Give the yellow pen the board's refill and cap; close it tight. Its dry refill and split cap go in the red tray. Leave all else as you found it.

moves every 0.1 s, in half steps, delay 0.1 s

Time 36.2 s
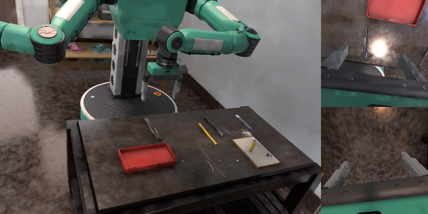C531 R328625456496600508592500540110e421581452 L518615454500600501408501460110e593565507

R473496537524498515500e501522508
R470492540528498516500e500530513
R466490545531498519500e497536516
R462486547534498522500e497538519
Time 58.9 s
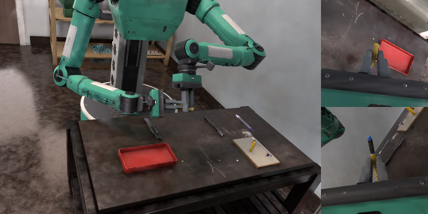C531 R543633483597500524517571431009e413642521 L544621444516587454433476430012e608585524

R499498502498500499500 L469522447518440534500
R499498502491500498500 L460530455519438530500e415530461
R500498500480500496500 L455536464520438525500e409530464
R500498500465500491500 L448540471520436523500e407526467
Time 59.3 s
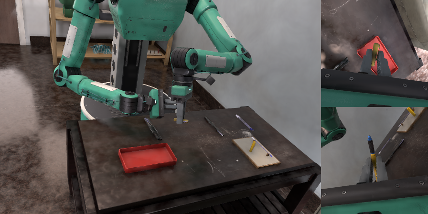C531 R543633483597500524518567428009e413642522 L537627435512595472471476407012e596589518

R499498502452500488500 L443544477521436521500e404520470
R500500503445500487500 L440548480521436518500e403516474
R500498500442500487500 L442554482521440518500
R500498500445500487500 L446562485517452514500
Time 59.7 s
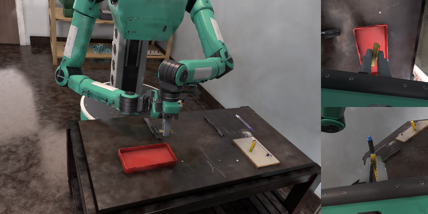C531 R543633483597500524522537410009e414642524 L526637430506600492519491402012e576594511

R500498500448500487500 L455564488511466509500
R499500502460500492500 L470550492505482504500
R499498502473500495500 L483530496
R502498501487500497500 L494512500
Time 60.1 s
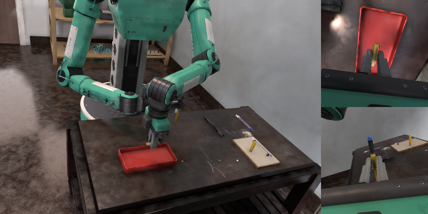C531 R543633482597500524524502403009e415643525 L517649427500600501540500408012e561595508

hold
L502498501
hold
L500500500
L501508498
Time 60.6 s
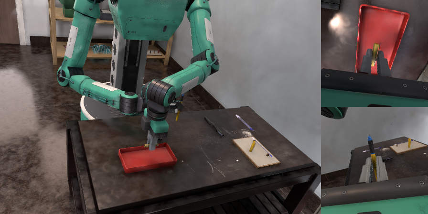C531 R543633482597500524524500403009e415643525 L517650427500600500539500408012e561596508

L505518497499500502500
L504532498
L503540500
L500536500
